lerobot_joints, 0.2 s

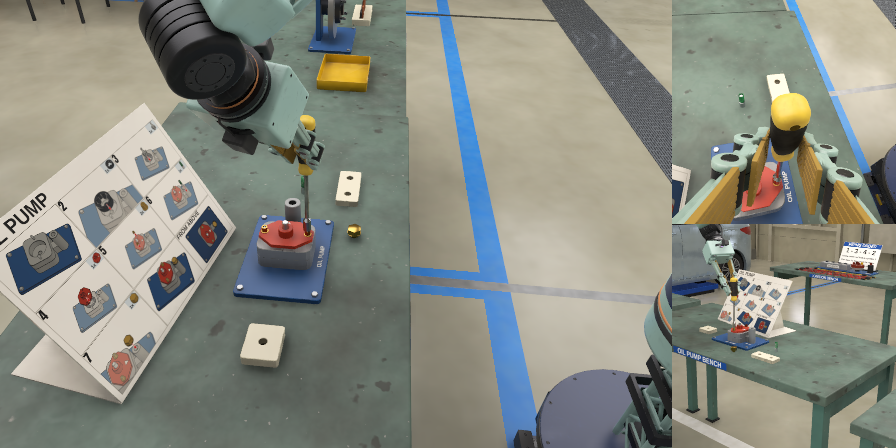R joints -14 49 82 -36 77 -41, 839 -3 251, -20 -63 -75, -95 31 -1, 32. Torso joints 153. Camera 714 712 691, 7 -77 -63, -99 -10 2
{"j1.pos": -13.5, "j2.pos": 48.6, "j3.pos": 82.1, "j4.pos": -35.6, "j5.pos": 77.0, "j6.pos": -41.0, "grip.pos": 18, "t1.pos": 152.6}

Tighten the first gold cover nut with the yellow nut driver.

{"j1.pos": -13.2, "j2.pos": 49.3, "j3.pos": 81.0, "j4.pos": -34.7, "j5.pos": 78.1, "j6.pos": -40.2, "grip.pos": 13, "t1.pos": 152.6}
